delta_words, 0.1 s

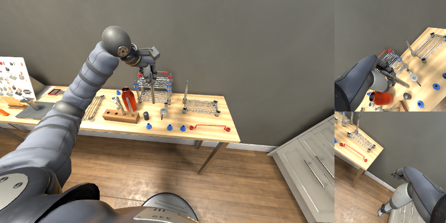R 497 255 93, -1 100 1, 10 -1 100, 96, tips 15 -12 123, 21 106 124, 4 106 125, -13 107 122, -28 104 102. L -74 283 448, 5 100 6, -37 8 -93, 3, tips 15 -36 124, 24 -55 126, 6 -53 125, -10 -42 56, -22 -42 50. Camera 575, 0 74 68, 100 0 0

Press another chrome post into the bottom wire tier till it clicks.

R right 5 up 1 near 6 tipaway 0 L right 51 down 9 away 21 tipaway 0 close 3t501488496i498508497m500504498r500500500l500500500
